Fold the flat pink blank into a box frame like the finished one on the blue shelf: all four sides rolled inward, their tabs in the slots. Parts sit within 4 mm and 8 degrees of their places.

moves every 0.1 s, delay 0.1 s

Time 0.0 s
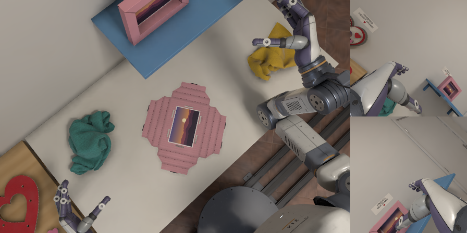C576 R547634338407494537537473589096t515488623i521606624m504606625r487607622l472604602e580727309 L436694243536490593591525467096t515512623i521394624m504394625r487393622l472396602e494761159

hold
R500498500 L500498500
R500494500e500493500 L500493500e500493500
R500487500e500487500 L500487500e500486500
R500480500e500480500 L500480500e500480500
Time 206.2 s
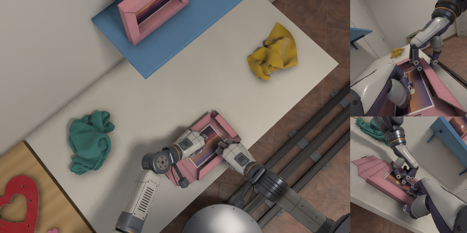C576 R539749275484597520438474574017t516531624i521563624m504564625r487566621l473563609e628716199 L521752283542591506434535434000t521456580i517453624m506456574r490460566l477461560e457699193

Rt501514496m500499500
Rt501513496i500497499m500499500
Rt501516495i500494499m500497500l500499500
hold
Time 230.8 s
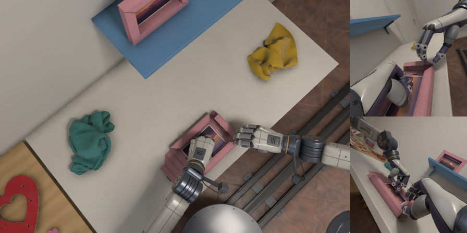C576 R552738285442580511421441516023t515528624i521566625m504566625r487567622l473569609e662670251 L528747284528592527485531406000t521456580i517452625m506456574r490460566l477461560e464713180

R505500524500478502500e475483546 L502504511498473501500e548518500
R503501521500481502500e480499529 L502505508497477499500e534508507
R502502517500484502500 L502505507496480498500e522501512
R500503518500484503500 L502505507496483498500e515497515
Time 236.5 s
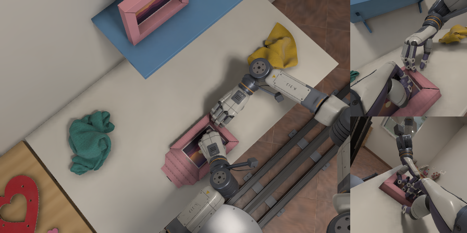C576 R540747306470589467440455434024t515528624i521566625m504568626r487567622l473569609e619688287 L534752292518591537543526414000t521456580i517453624m506456574r490460566l477461560e479714191

R501509501 L504503503502500497500
Rm499494499 L503502503
L503502503
hold
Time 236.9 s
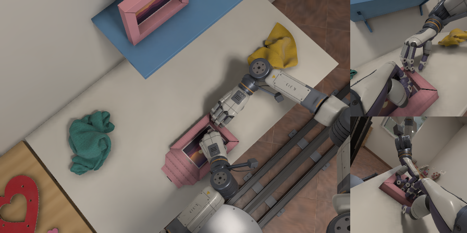C576 R540747306470589467440455434024t515528624i521566625m504567625r487567622l473569609e619688287 L535752293521590539544527415000t521456580i517453624m506456574r490460566l477461560e480713191

R500509502
L502502502
hold
Rm500495501
hold
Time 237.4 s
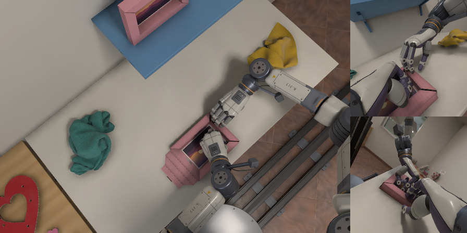C576 R540747306470589467440455434023t515528624i521566625m504566624r487567622l473569609e618688287 L536752293521590539544527415000t521456580i517453624m506456574r490460566l477461560e480713191

hold
Li500499500
R500510502499500500500m500496501
R500510502496500502500 Li500498501
R500511501494500503500 L502502502500500500500i500498501
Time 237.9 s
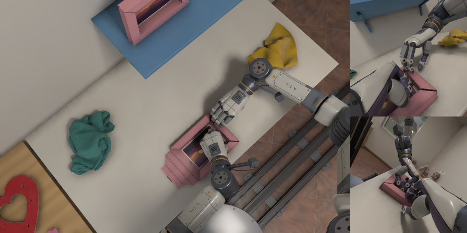C576 R540747306469589466441454434023t515528624i521566625m504566625r487567622l473569609e618688287 L536752293521590539544527415000t521456580i517453624m506456574r490460566l477461560e480713191

R500511501494500504500m500497501 L502503502i500497501
R499511500495500503500
hold
Rm499498501 Li500499500
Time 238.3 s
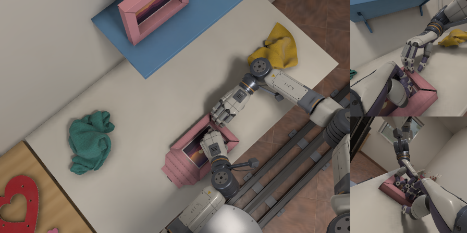C576 R540748306463584460444445437023t515528624i521566625m504565625r487567622l473569609e615691287 L536752293520589540545528415000t521456580i517452624m506456574r490460566l477461560e480713191

Rm499498501 L502503503
Li499500500
Rm500498501
Li500499501
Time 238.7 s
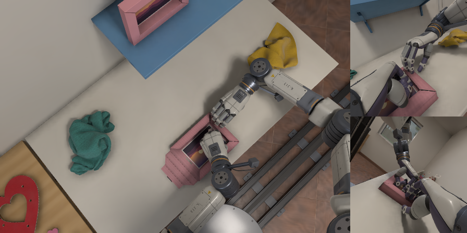C576 R540748306463583459445445438024t515528624i521566625m504566625r487567622l473569609e615692286 L536752293520589540545528415000t521456580i517452624m506456574r490460566l477461560e480713191

Li500499500
Li500498501
Li499497501
L503503502
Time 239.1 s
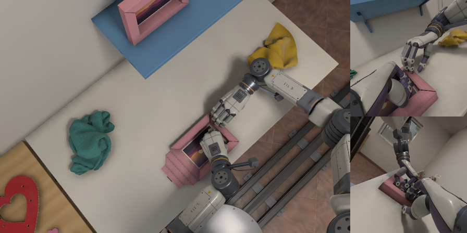C576 R540748306462583459445445438024t515528624i521566625m504567625r487567622l473569609e615692287 L536752293520589540545528415000t521456580i517454624m506456574r490460566l477461560e480713191

R500509501
R500509501 Li499497501
R500509501
Rm499496500
hold
